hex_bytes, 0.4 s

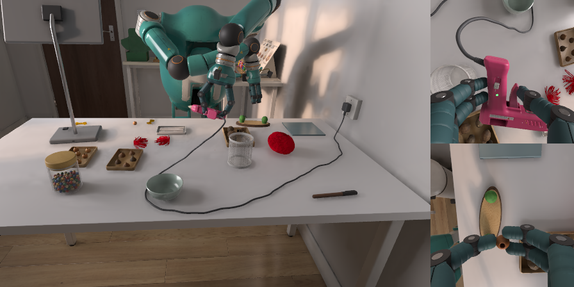R 185 334 1120, 16 99 1, 11 -1 -99, 8, tips 0 -15 130, 12 8 130, -12 11 130. L 3 275 813, -20 96 -17, -94 -14 30, 38, tips 0 28 146, 12 -27 146, -12 -27 147. Base. Camera 452, 1 43 90, 100 -3 0

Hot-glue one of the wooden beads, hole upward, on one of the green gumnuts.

9B2738A628246136C7FFF800800800800800800800800800800800800800800800D1A800800800800800800800800800800800800
